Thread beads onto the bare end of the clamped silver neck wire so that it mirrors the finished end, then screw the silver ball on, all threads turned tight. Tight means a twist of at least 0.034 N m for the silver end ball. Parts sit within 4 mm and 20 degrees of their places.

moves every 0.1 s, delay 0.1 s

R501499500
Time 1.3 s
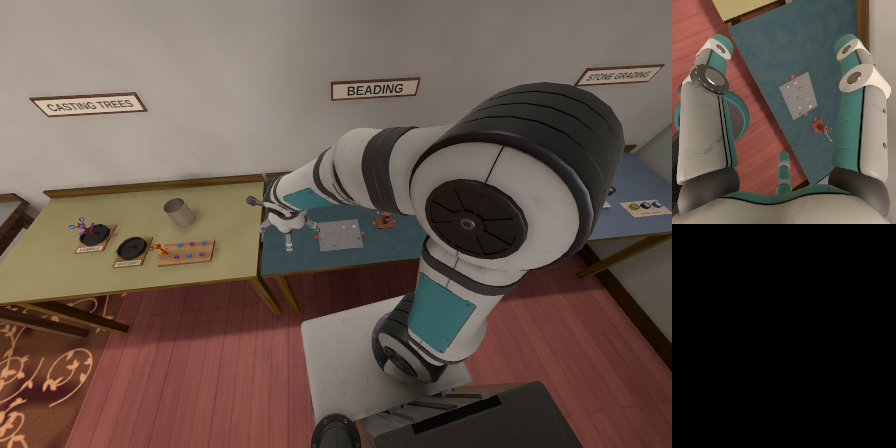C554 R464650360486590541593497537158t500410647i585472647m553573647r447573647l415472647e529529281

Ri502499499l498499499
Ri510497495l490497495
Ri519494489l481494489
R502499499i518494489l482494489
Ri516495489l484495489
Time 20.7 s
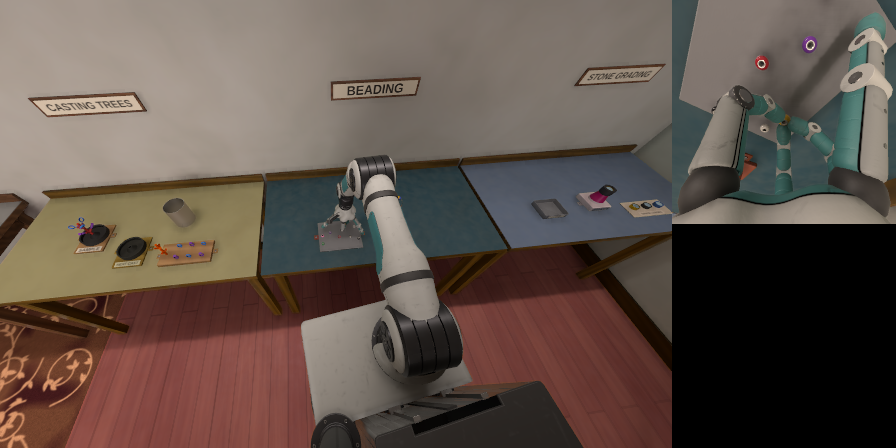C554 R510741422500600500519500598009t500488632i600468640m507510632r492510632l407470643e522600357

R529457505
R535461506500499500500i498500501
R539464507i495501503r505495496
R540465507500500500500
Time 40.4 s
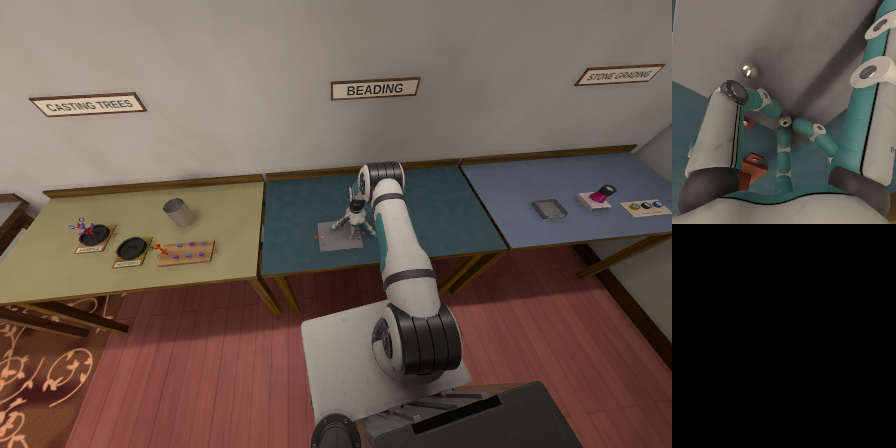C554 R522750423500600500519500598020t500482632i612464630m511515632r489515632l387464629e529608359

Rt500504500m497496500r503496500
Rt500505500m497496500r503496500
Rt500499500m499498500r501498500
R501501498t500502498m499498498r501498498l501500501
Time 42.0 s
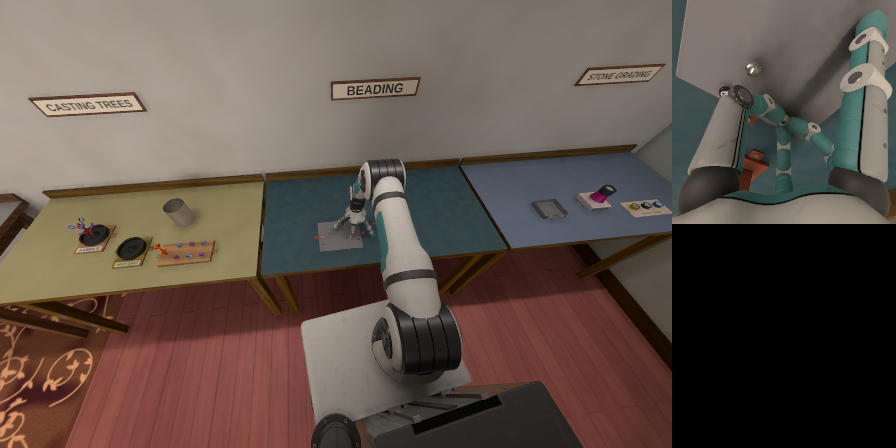C554 R523747423500600500520500598008t500488631i601468639m507510632r492510631l403468642e529604359

R511452501i496501502l497499498
R519449504i495501503
R525451506i494502503
R529456506
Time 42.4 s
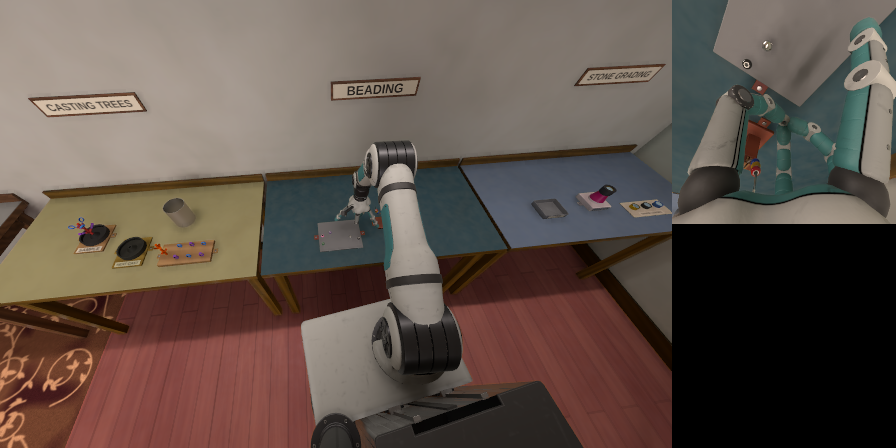C554 R527727424500600501519500598008t500488631i597469642m507510632r492510631l402468642e532588355

R530461507i497501502
R530471507i496501502
R528485507
R523497505i498500500
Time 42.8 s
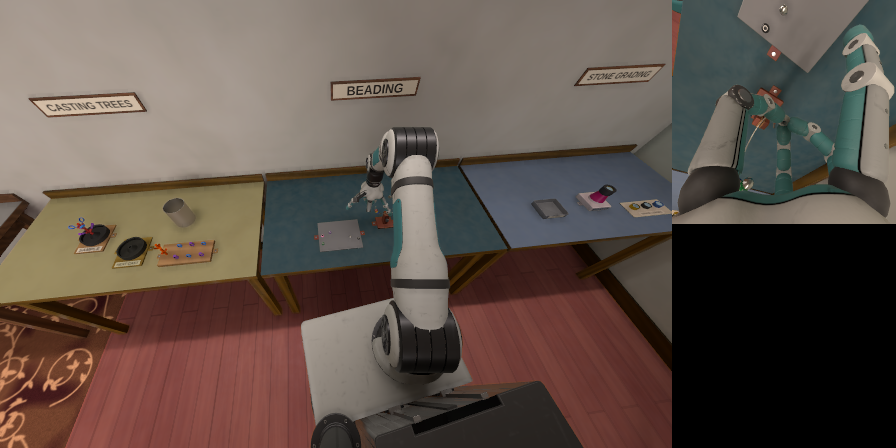C554 R539711427500600500519500598008t500488631i592470644m507510632r492510631l401468641e539579352

R516501503i499500500
R509501501
hold
hold
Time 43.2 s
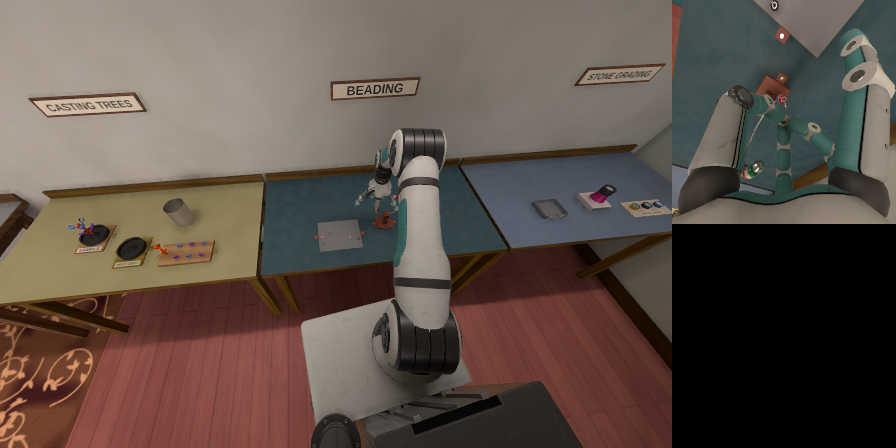C554 R546710429500600500519500598008t500488631i589471645m507510632r492510631l401468641e542580352

hold
hold
R500500500
R499501500
R499505500
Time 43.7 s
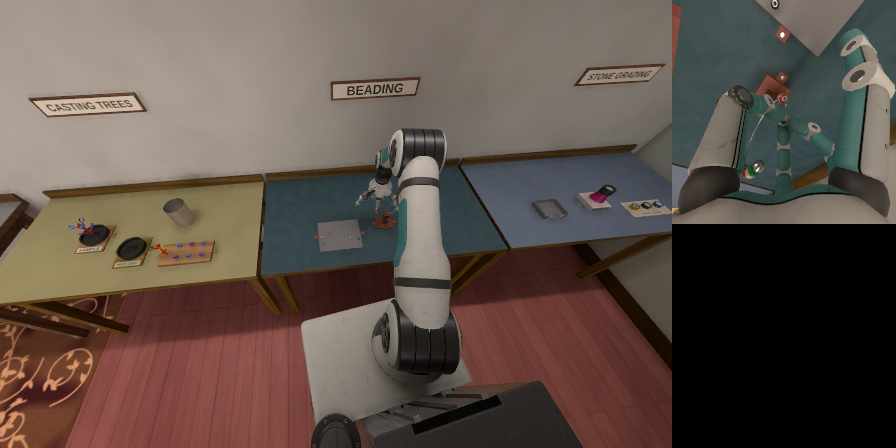C554 R547711429500600500519500598008t500488631i589471645m507510632r492510631l401468641e542581352

R499508500
R500510499
R500511499
R501509499
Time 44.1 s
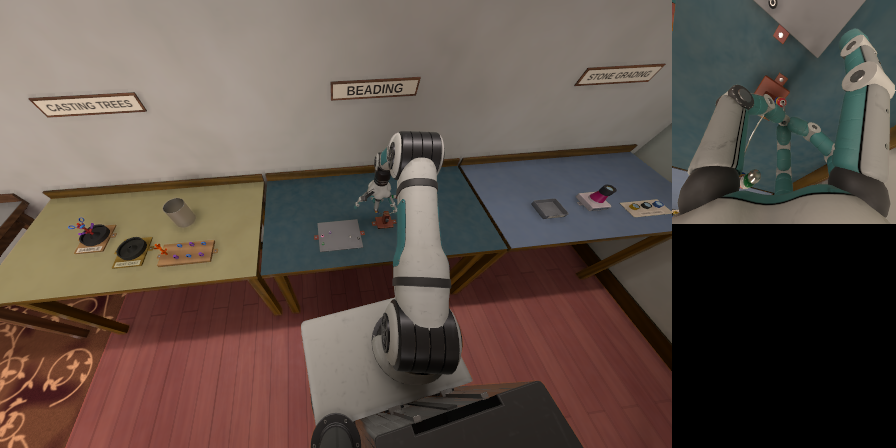C554 R546714430500600500519500598008t500488631i589471645m507510632r492510631l401468641e542583353

R500507499
R500506499
R500506499
R501505499
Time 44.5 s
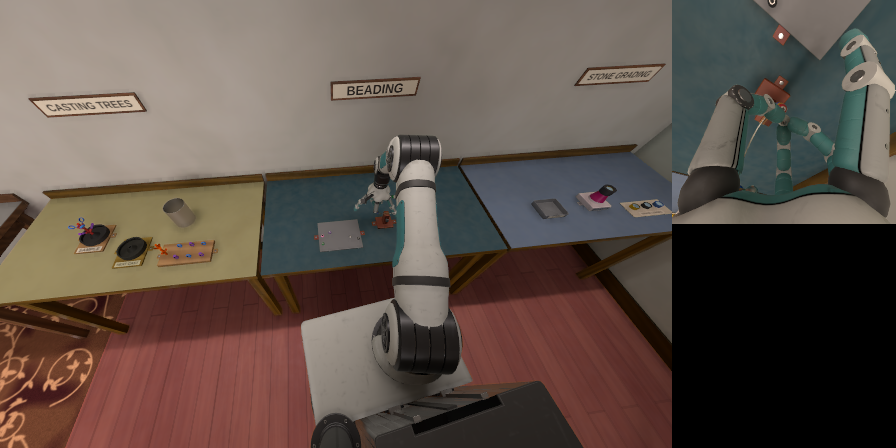C554 R546718430500600500519500598008t500488631i589471645m507510632r492510631l401468641e542586355

R501504499
hold
hold
hold
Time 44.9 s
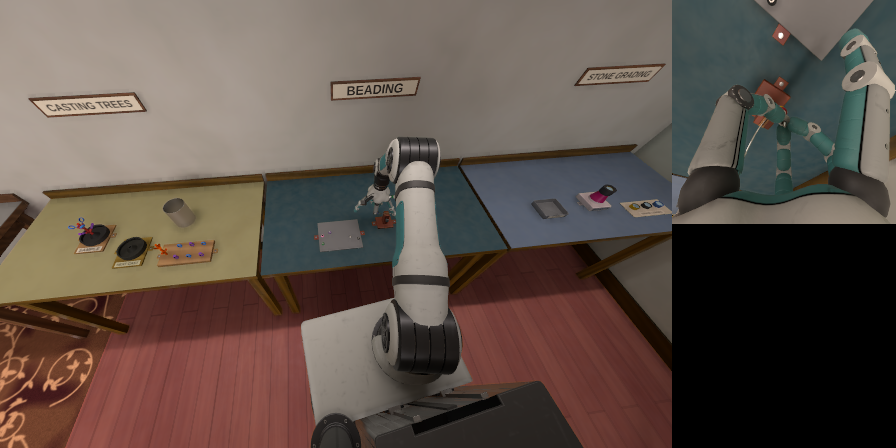C554 R546720430500600500519500598008t500488631i589471645m507510632r492510631l401468641e542587355

R500499499t500503498m499497498r502498498
Rt500501500m500499500r500499500l499500500
Rt500499500m500501500r500501500
Rm500501500r500501500
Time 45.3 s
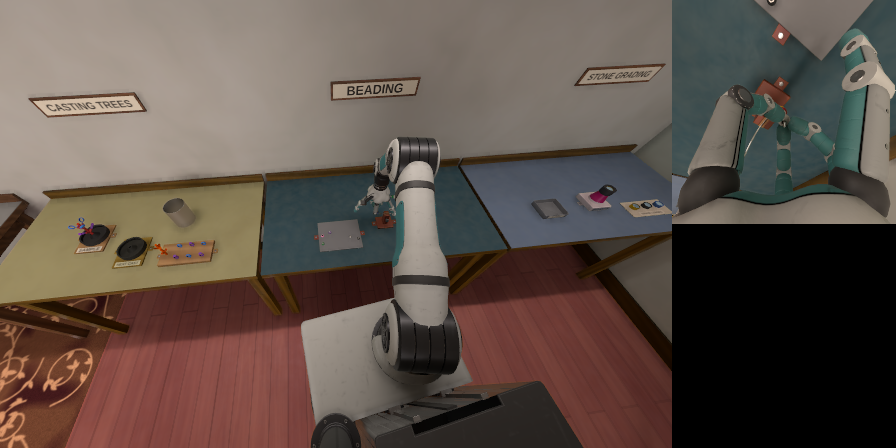C554 R546720430500600500519500598010t500487632i589471645m508510632r492510632l402468641e542587355

Rt500499499m500501499r499501499
Rt500499499m501501499r499501499l501500501
Rt500495499i502500499m503504499r497504499l500500501
Rt500493500i512496494m504505500r497505500l493498495
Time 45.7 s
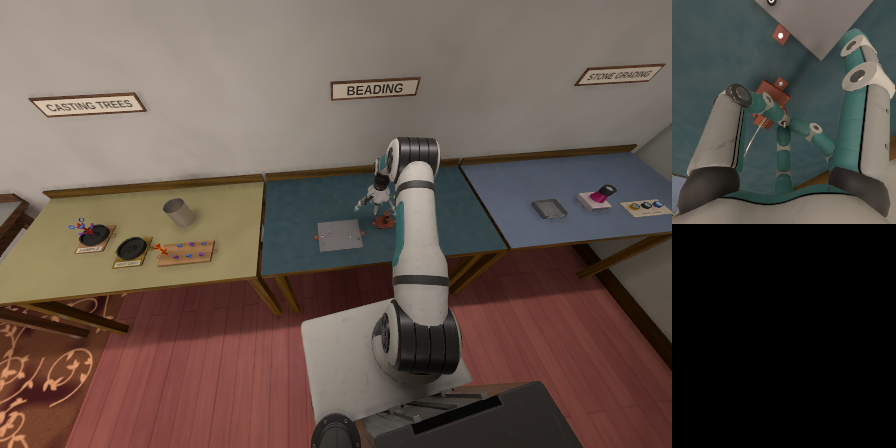C554 R546720430500600500519500598013t500486631i589471645m508512631r491512631l401468641e542587355

Rt500495501i513496492m503504501r497504501
Ri515495490l489496491
Ri513496490
Ri510497492l493498494
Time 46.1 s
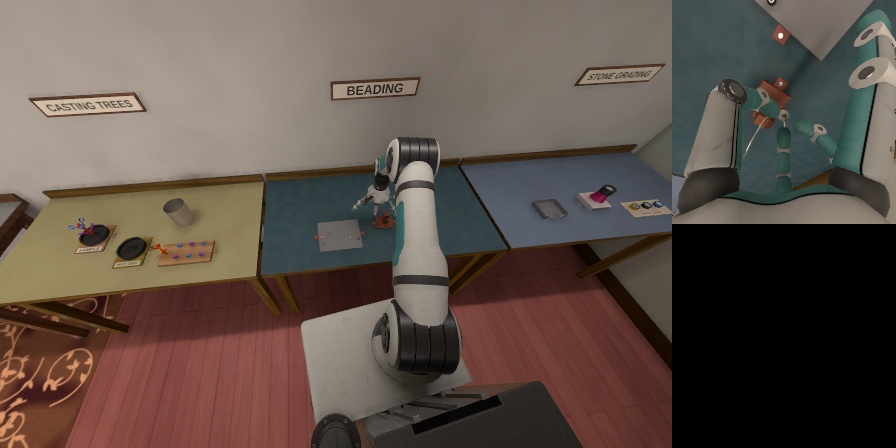C554 R546720430500600500519500598024t500480632i604466636m511516632r488516632l393465634e542587355

R500496499i506498495
R500490499i503499497
R497482497
R492474495
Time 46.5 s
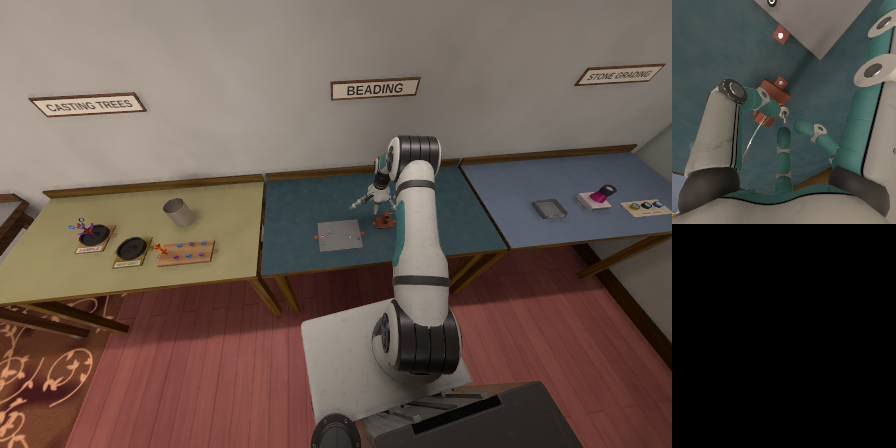C554 R546717429500600500519500598024t500480632i612464630m511516632r488516632l388464630e542586354

R480479489
R465495481
R455510476500499500500
R453516476
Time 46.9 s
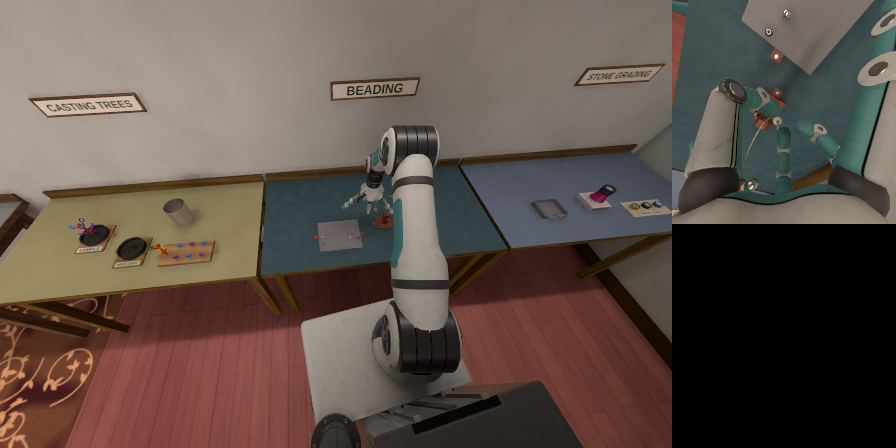C554 R535712424500600500519500598024t500480632i613463629m511516632r488516632l388464630e538578351

R454518476500498500500
R455519475
R455518475500498501500
R455518475500498501500
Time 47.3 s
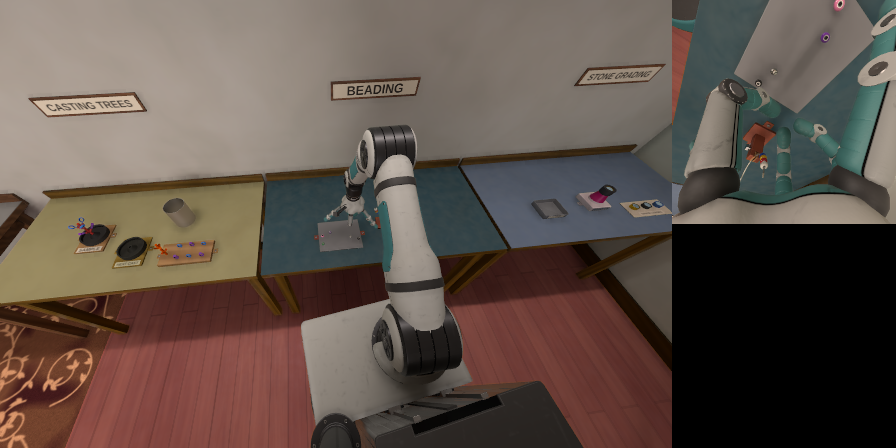C554 R515721413501600500517500599024t500480632i613463629m511516632r488516632l388464630e527578350

R455518476500498500500
R455519476
R458520477500498501500
R462522479500498501500
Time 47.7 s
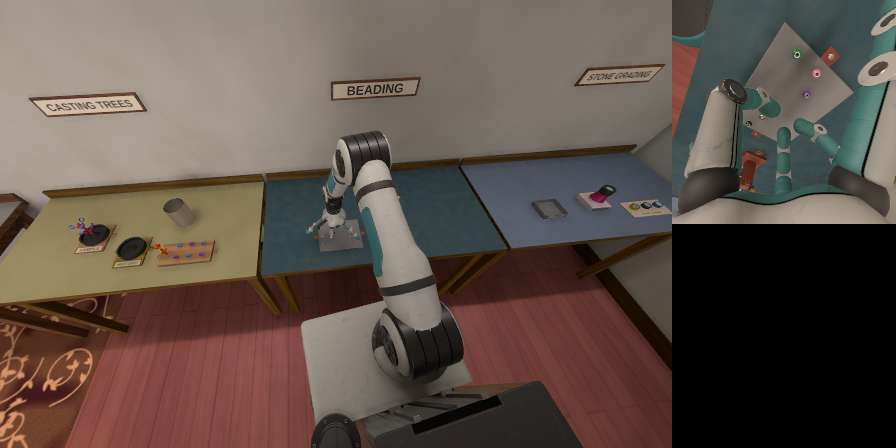C554 R495729403501600500515500599024t500480632i613463629m511516632r488516632l388464630e514581349

R472524484
R485525491500499501500
R495522496500499501500
R499515499
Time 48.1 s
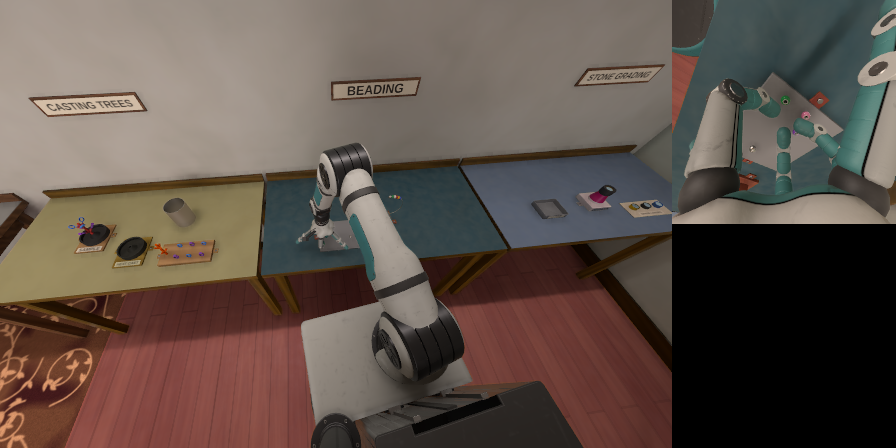C554 R485740398500600500512500599024t500480632i613463629m511516632r488516632l388464630e506588349

R501508499
hold
hold
hold
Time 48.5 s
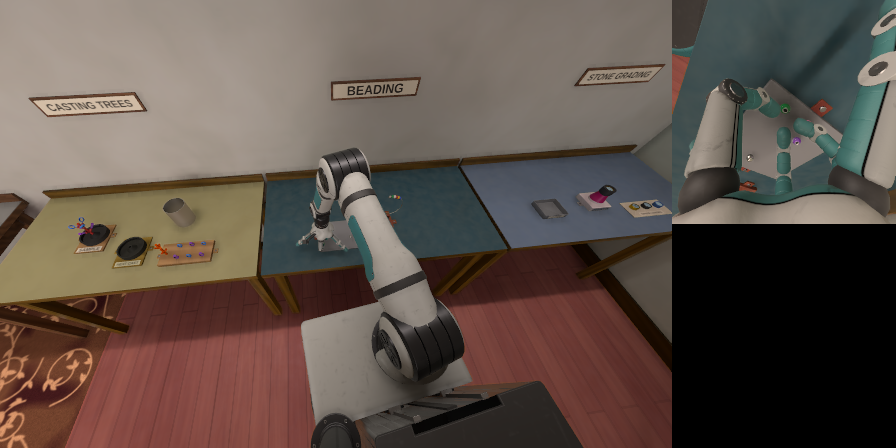C554 R484743398500600500512500599024t500480632i613463629m511516632r488516632l388464630e505592350

R501503499
R501507499
R501510499
R500510500
R501510499
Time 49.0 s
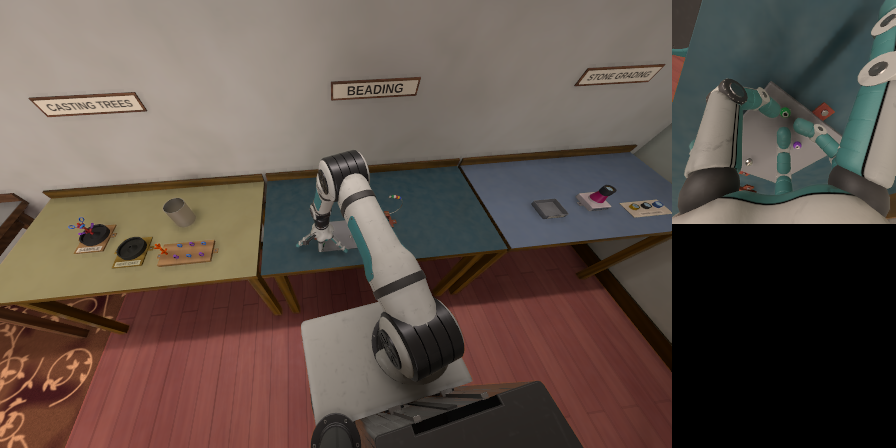C554 R484746398500600500512500599024t500480632i613463629m511516632r488516632l388464630e505595351

R501508500
R501505500
R501502499
R501500499
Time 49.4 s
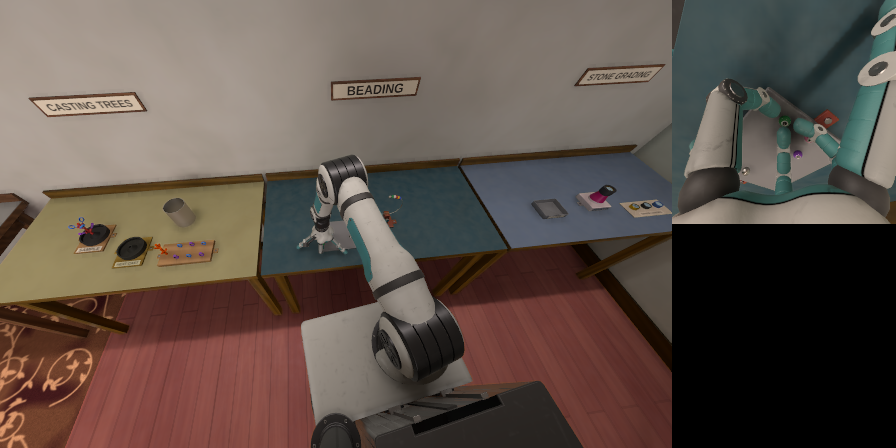C554 R484750398500600500512500599024t500480632i613463629m511516632r488516632l388464630e504598351

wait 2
Rt500503501m499498501r502498501
Rt500504501m498496501r503497501
Rt500504500
Rt500505500m497496500r503496500
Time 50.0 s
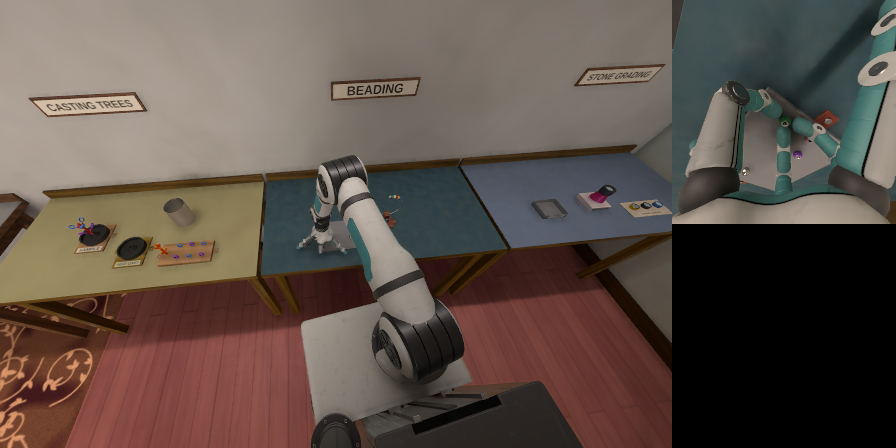C554 R484750398500600500512500599019t500483633i613463629m510514633r489515633l388464630e504598352

Rt500505500m497496500r503496500
Rt500505500m497496500r503496500
Rt500503500m497496500r503496500
Rt500502498m499498498r501498498
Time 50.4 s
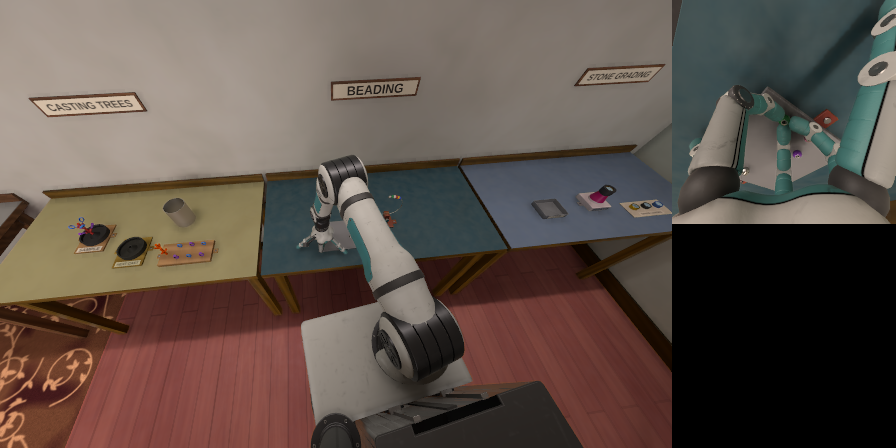C554 R484750398500600500512500599011t500487633i613463629m508511633r492511633l388464630e504598352

Rt500505496i496501504m497496496r503496496l502500502
Rt500508493i494502505m496494494r504495494l506502505
Ri494502505l507502506
Rt500507495i494502505m496494495r504494495l506502505
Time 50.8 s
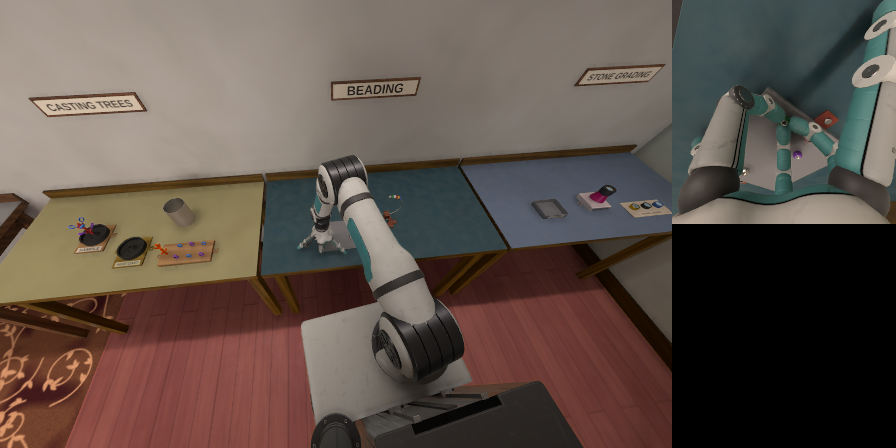C554 R484750398500600500512500599009t500489632i608465633m508510632r492510632l391465633e504598352

Ri494502505l506502505
Ri494502505r504495496l506502505
Ri494502504l506502504
R501497499i494502504l503501502
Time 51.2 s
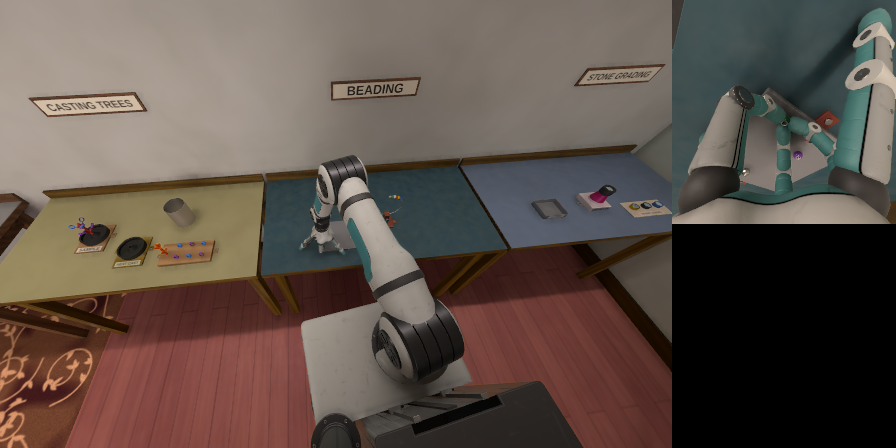C554 R484750398500600500512500599009t500489631i602467638m508510632r492510632l398467638e504598352

R501491499
R501480500i495502503l503501502
R502469500
R509461504
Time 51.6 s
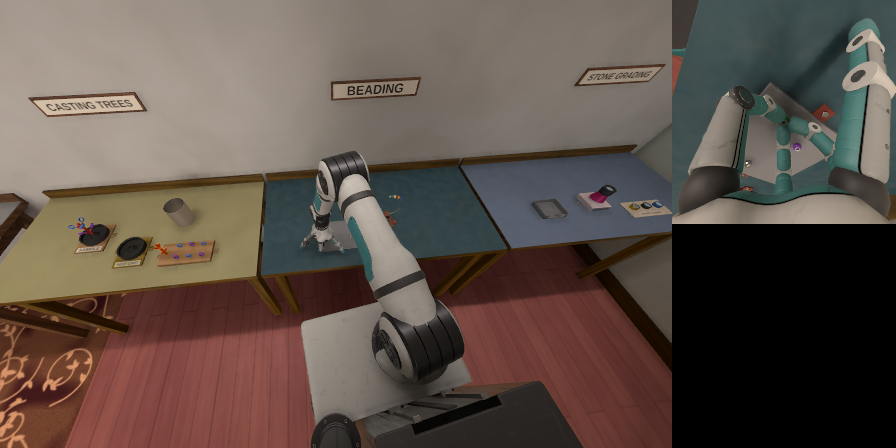C554 R484745398500600500512500599009t500489632i596469642m508510632r492510632l401468641e505595351

R522459510500501500500i497501501
R534463516
R541471520499502500500i497501501
R545476521i496501502l501500500
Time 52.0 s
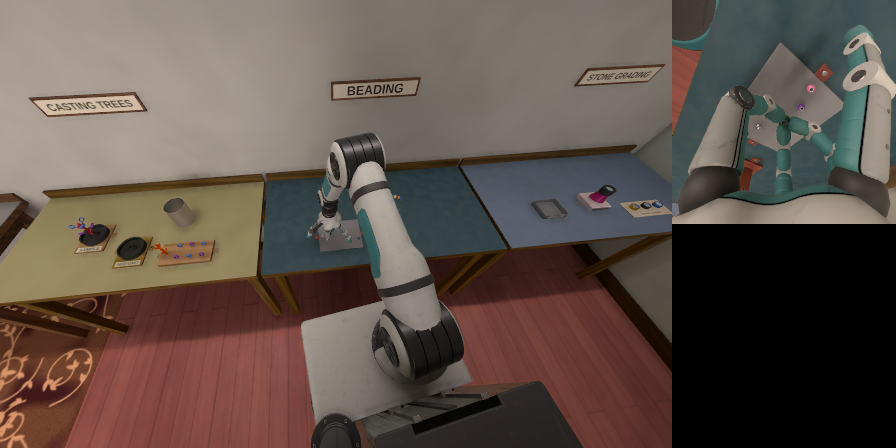C554 R495729403500600500513500599009t500489632i592470644m508510632r492510632l403469642e511582349

R546478522500501500500
R546479522501502499500l501500501
R546479522500502499500l503501502
R546479523l502501501
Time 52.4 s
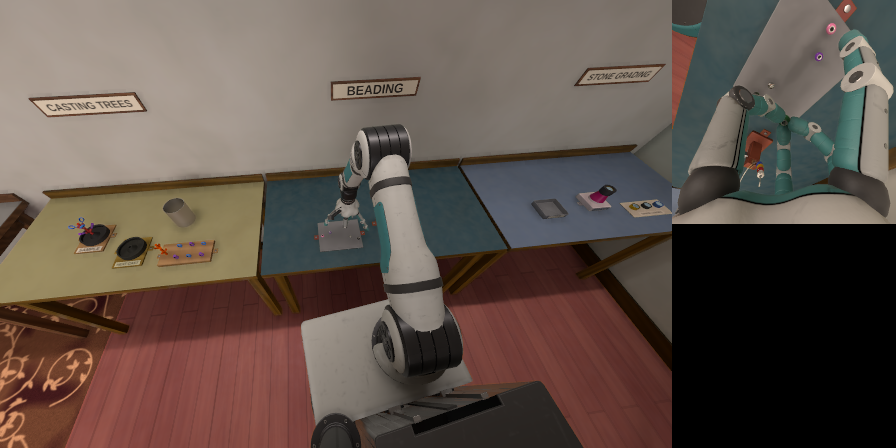C554 R514719413500600500516500599009t500489632i589471645m508510632r492510632l404469642e523577350

R546479523500501500500l498500499
R544481521500502500500l499500499
R542484520
R537490518l499499499
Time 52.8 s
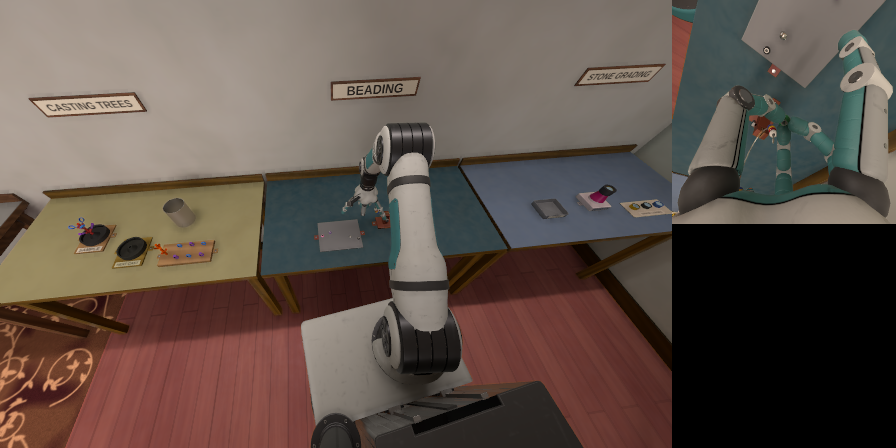C554 R533711423499600500518501598009t500489632i589471645m508510632r492510632l405469643e534576350

R531496515l501500500
R523501510r505495496l502501501
R515502506501501499500
R508501503l503501501
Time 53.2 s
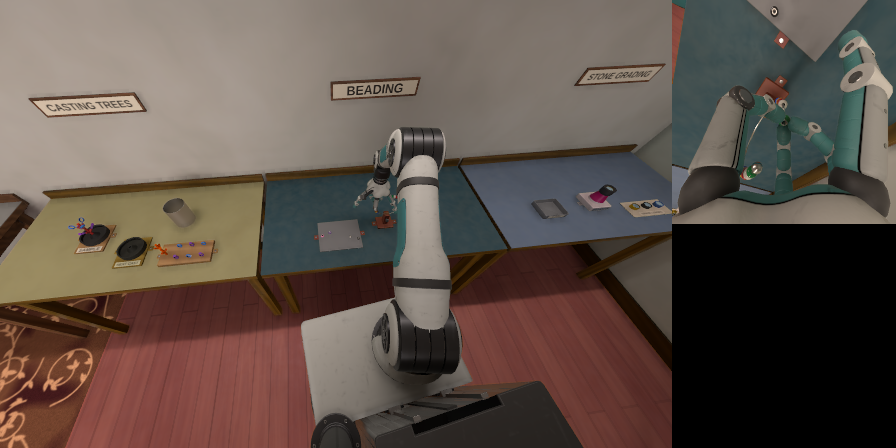C554 R545710429500600499518501598009t500489632i589471645m508510632r492510632l406470643e541580352

hold
Rr504495496l503501501
R500499499
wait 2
R500500499
R499503500
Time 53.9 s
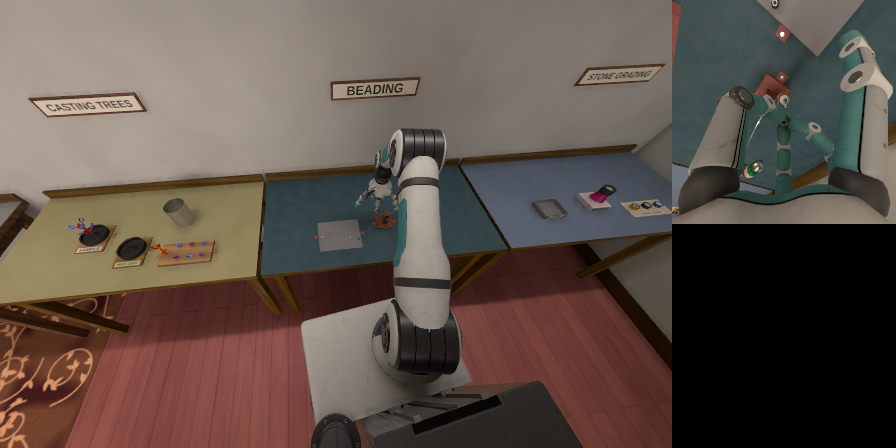C554 R547710429500600500519500598009t500489632i589471645m508510632r493510632l410471645e542581352

R499507500
R500509499
R500510499
R500509499
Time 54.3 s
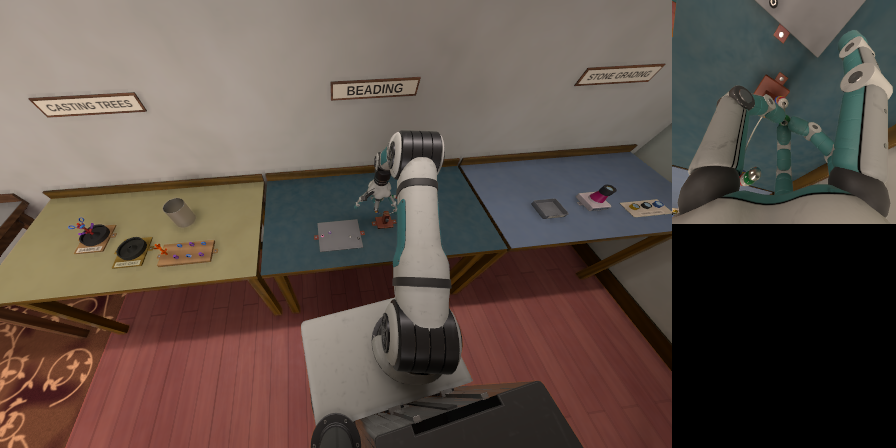C554 R546713430500600500519500598009t500489632i589471645m508510632r493510632l410471645e542583353

R500508499
R500507499
R500507499
R500505499
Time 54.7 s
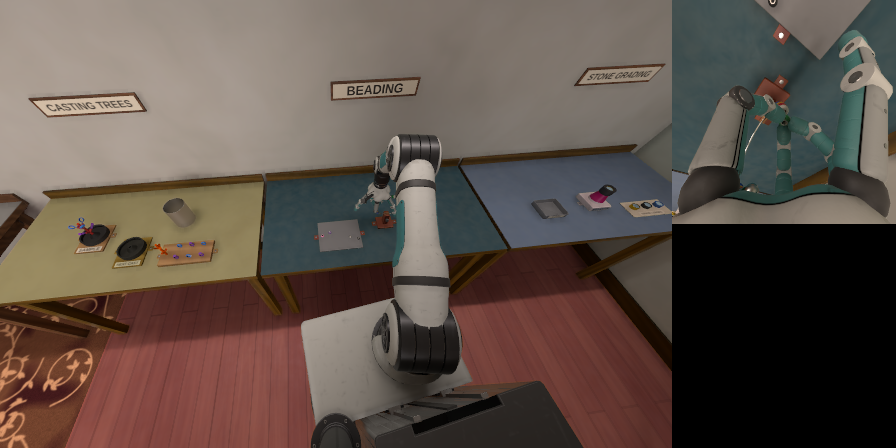C554 R546717430500600500519500598009t500489632i589471645m508510632r493510632l410471645e542585354

R501504499
R501502499
hold
R500500499
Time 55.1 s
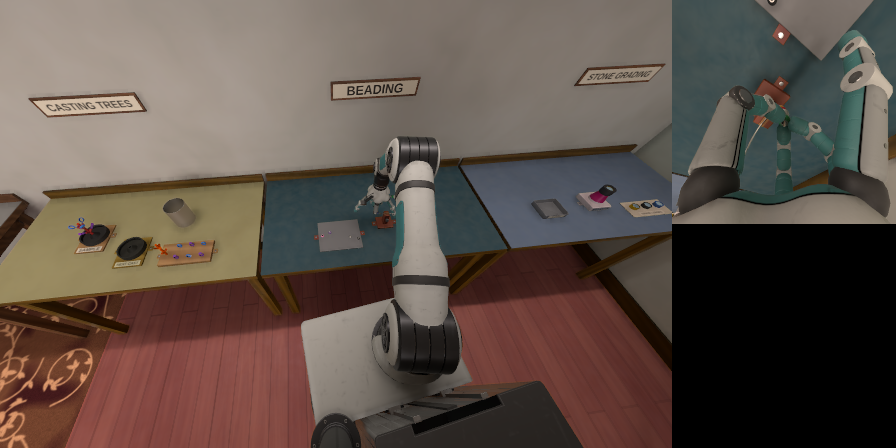C554 R546720430500600500519500598009t500489632i589471645m508510632r492510632l410471645e542587355

hold
R500499499
hold
Rt500505496m497496497r503496497
Rt500502499m499499499r501499499
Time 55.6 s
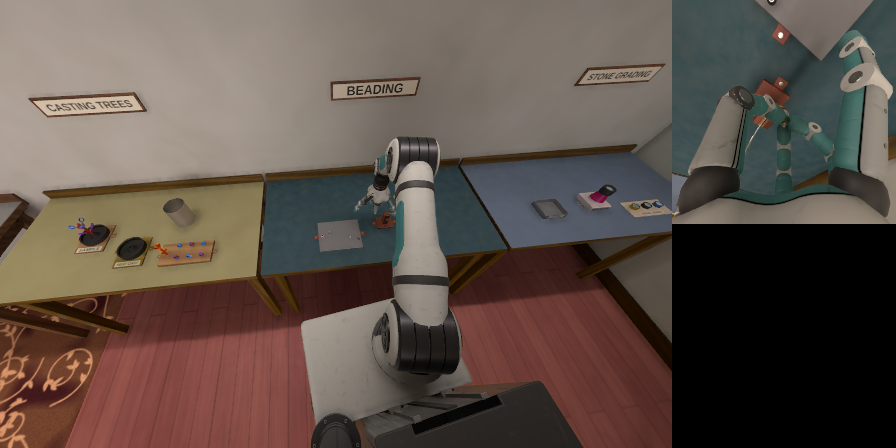C554 R546720430500600500519500598009t500489632i589471645m508510632r492510632l410471645e542587355

Rt500499500m500501500r500501500
hold
Rt500499499m501500499r500501499
Rt500499499m501500499r499501499
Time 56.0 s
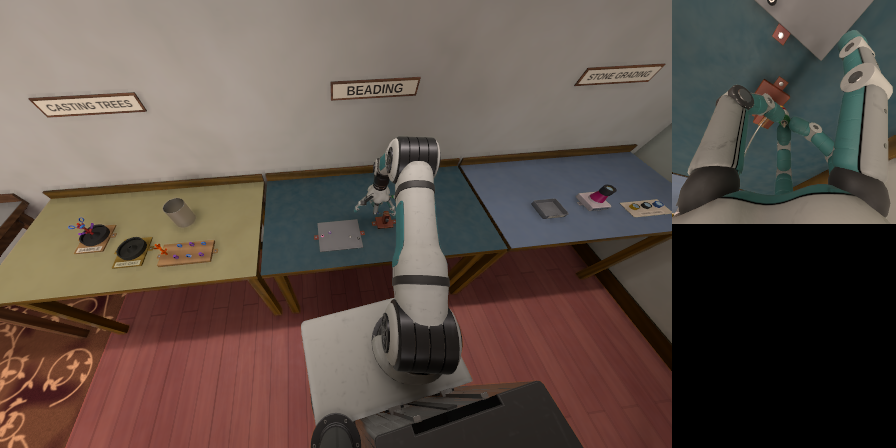C554 R546720430500600500519500598011t500487632i589471645m508512632r492512633l410471645e542587355

Rt500497500m502502500r498502500
Rt500493500i508497496m504506500r496505500l492497496
Ri515495492m503505501l485495491
Ri515495491r498503500l484495490
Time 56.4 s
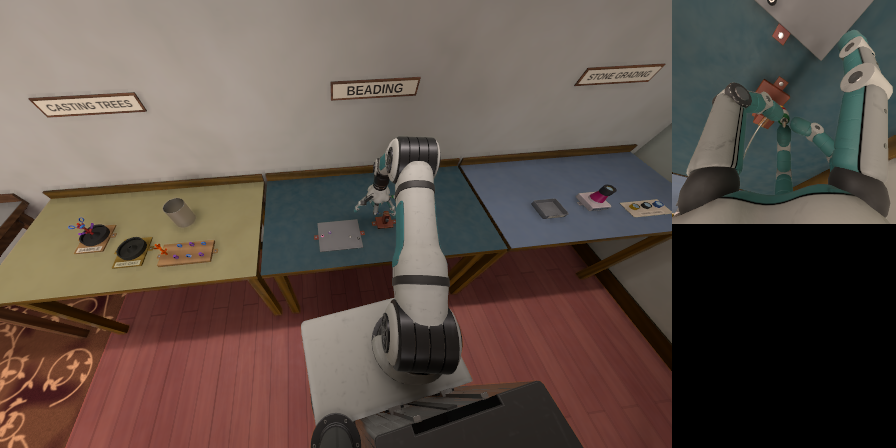C554 R546720430500600500519500598017t500484632i590471645m510513632r490514632l409471644e542587355

Rt500499501i511496492l488496491
Ri506498495l491497492
R500498499i506498495l493498494
R500494499i505499496
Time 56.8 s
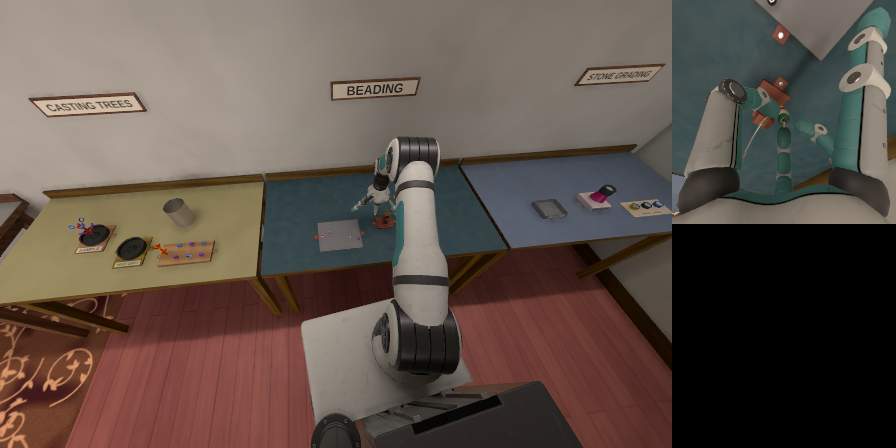C554 R546720430500600500519500598025t500480633i603466638m512517633r488516632l392465633e542587355

R500488498i505499496r500500501
R497480496
R492477493i504499497
R480492484i504499496
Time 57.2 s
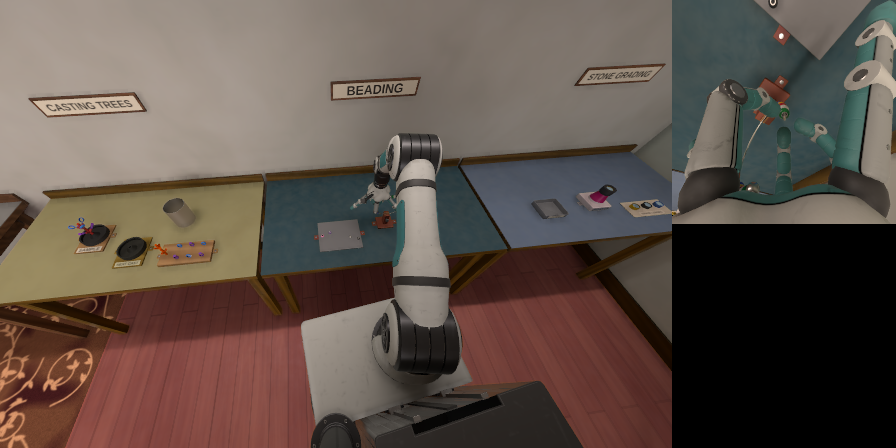C554 R546715429500600500519500598025t500480633i607465634m512517633r488517633l387464629e542583353

R469512476i504498496
R465525473
R466528474
R468529474
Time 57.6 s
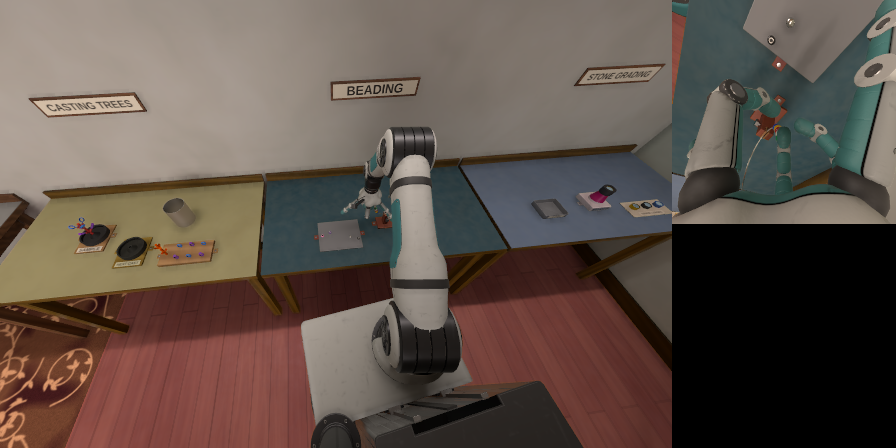C554 R534718421501600500519500598025t500480633i612464630m512517633r488517633l387464629e536579352

R469529475500500501500
R473530478
R478530482
R487527489
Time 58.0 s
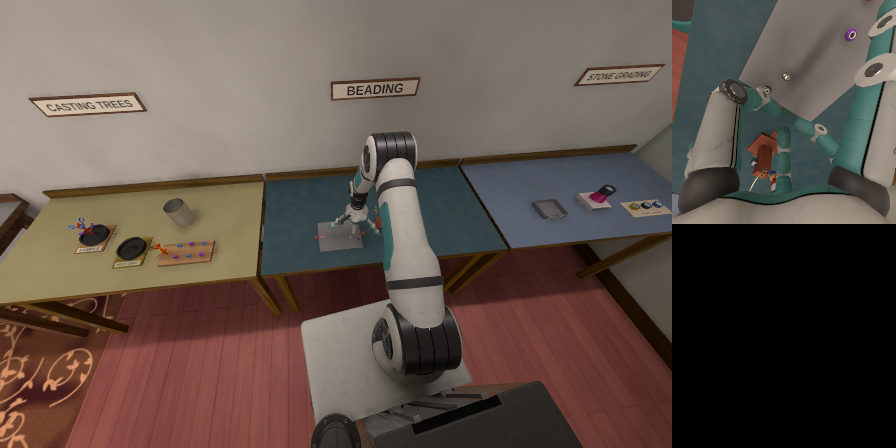C554 R521731410500600500519500598025t500480633i612463630m512517633r488517633l387464629e528584353

R495524495
R499518498
R501511499
R501504500
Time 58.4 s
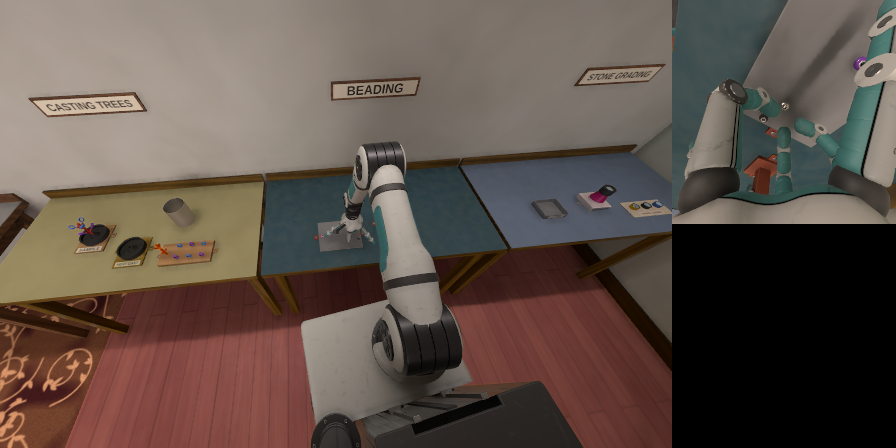C554 R517742407500600500519500598025t500480633i612463630m512517633r488517633l387464629e525592356

hold
hold
R501502499
R501506499
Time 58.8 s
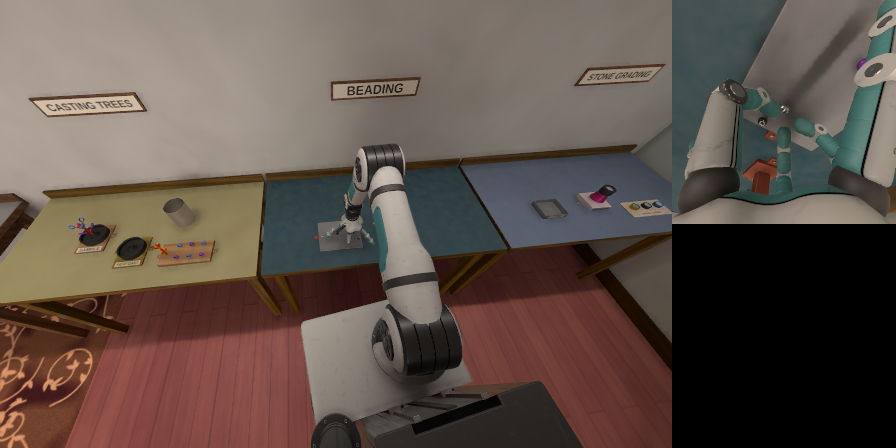C554 R517743408500600500519500598025t500480633i612463630m512517633r488517633l387464629e525593356

R501510499
R500511499
R500510499
R501508500
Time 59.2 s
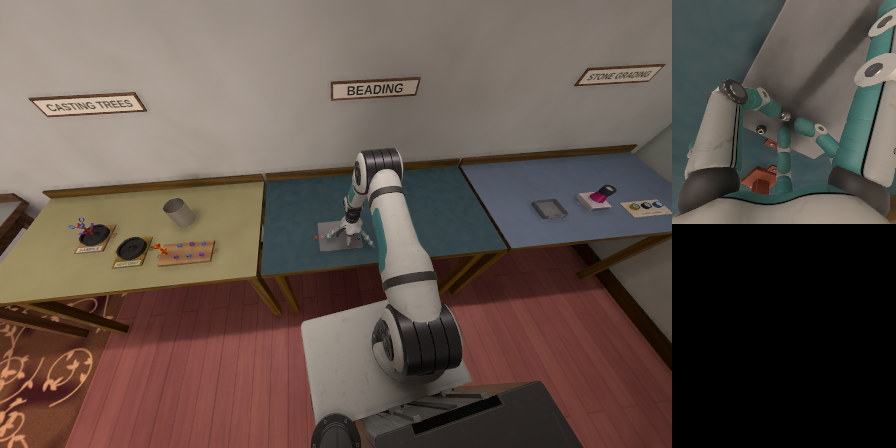C554 R517748407500600500519500598025t500480633i612463630m512517633r488517633l387464629e525596357

R501505499
R501503499
hold
hold
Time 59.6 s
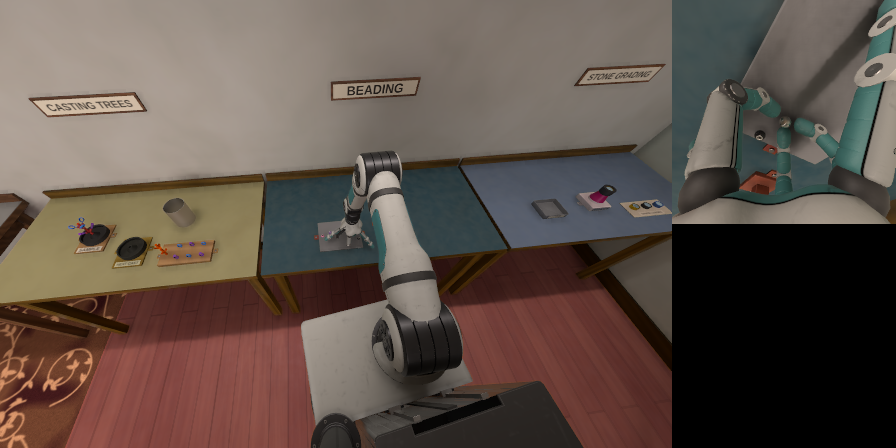C554 R517750408500600500519500598025t500480633i612463630m512517633r488516633l387464629e525599358

Rt500502500m499499500r501499500
Rt500505500m497496500r503496500
hold
Rt500505500m497496500r503496500
Rt500505500m497496500r503496500
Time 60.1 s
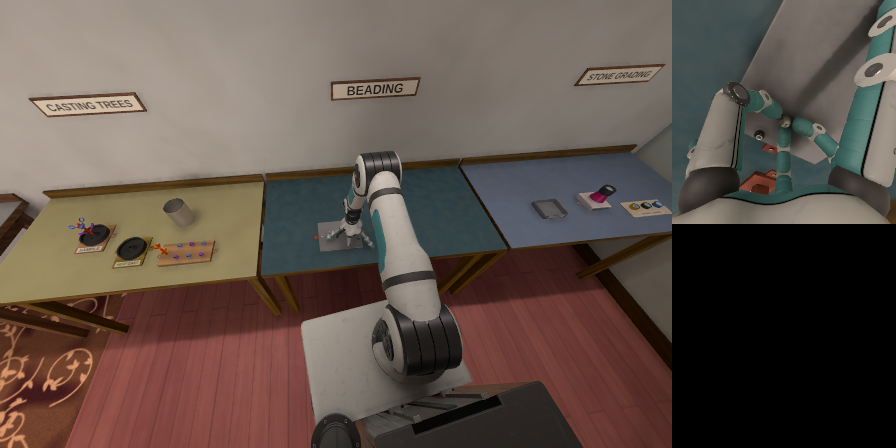C554 R517750408500600500519500598018t500484633i612463630m510514633r490514633l387464629e525599358

Rt500505500m497496500r503496500
Rt500505500m497496500r503496500
Rt500501499m499499499r501499499
Rt500503497i497501502m498497497r502497497l503501503
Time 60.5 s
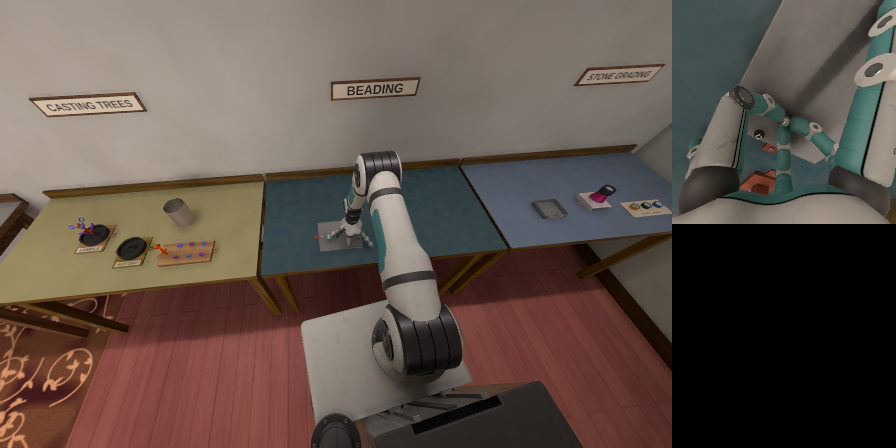C554 R517750408500600500519500598011t500488633i612463630m508511634r492511633l387464629e525599358

Rt500505495i494502505m497496495r503496495l506502505
Ri494502505
Rt500506496i494502505m497495497r504495497l506502505
Ri494502505m497496497l506502505
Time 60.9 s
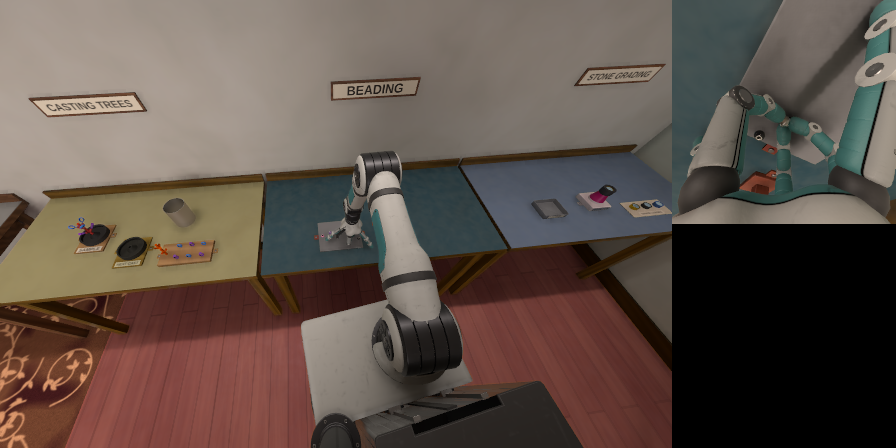C554 R517750408500600500519500598009t500488632i608465633m508511632r492511632l392465633e525599357

Rl506502505
Ri494502505r504496496l506502504
R501499499l507502504
R501495499l507502504
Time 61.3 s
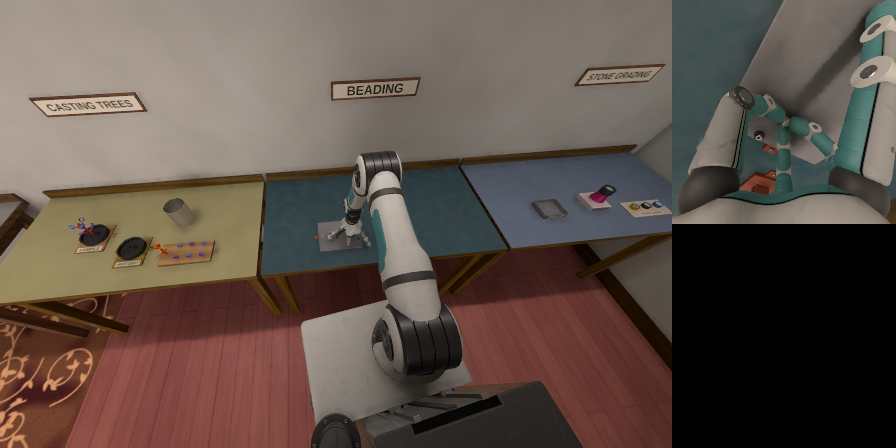C554 R517750408499600500519500598009t500489632i607465634m508511632r492511633l398467638e525599358

R501488499i494502505l507502504
R501477500500499499500i494502504l507502504
R502467500500498500500
R508459505500497500500
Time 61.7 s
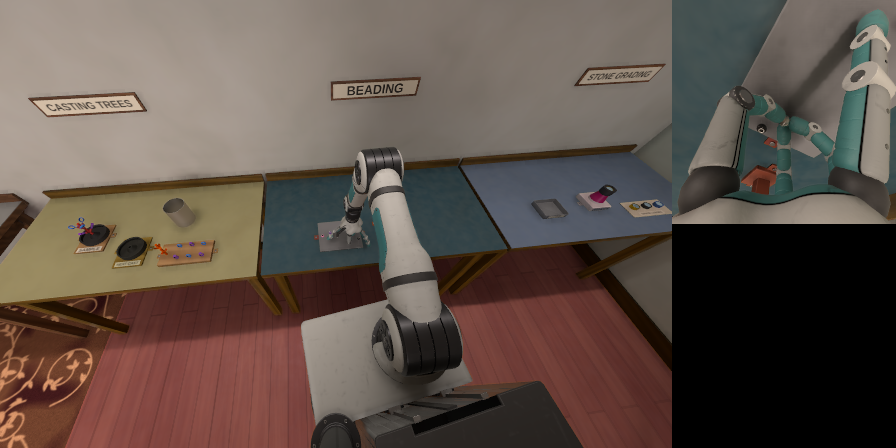C554 R517745407500600500518500598009t500489632i601467639m508511632r492511632l407470643e525594356

R516455510500496500500i496501502l503501501
R523457516500496500500i495502503
R528461520499496500500
R531464522499495500500i495502503r503495496
